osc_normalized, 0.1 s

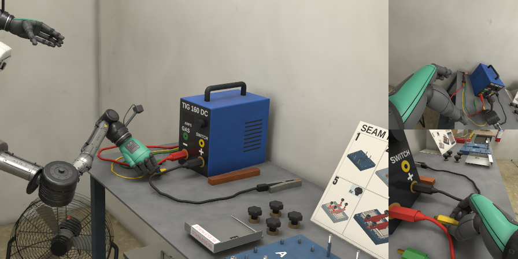R 672 -202 15, 54 8 -84, 15 -99 0, 5, tips 16 32 124, 17 60 125, 6 44 67, -10 40 59, -21 40 54. L 409 186 380, 49 -72 -49, -83 -56 -2, 96, tips 15 12 123, 21 -106 124, 4 -106 125, -13 -107 122, -28 -104 102. Base. Camera 142 -1715 663, 38 88 -30, 92 -39 4

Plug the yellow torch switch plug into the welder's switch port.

[0.010, -0.033, 0.095, 0.000, 0.000, 0.000, 1.00, 0.000, 0.000, 0.000, 0.000, 0.000, 0.000, 0.000, 0.000, -0.010, 0.000, 0.000, 0.000, -0.001, 0.003, -0.007, 0.000, 0.000, 0.000, 0.000, 0.000, 0.000, -1.00, 0.000, 0.000, 0.000, 0.000, 0.000, 0.000, 0.000, 0.000, 0.000, 0.000, 0.000, 0.000, 0.000, 0.000, 0.000, 0.000, 0.000, 0.000]
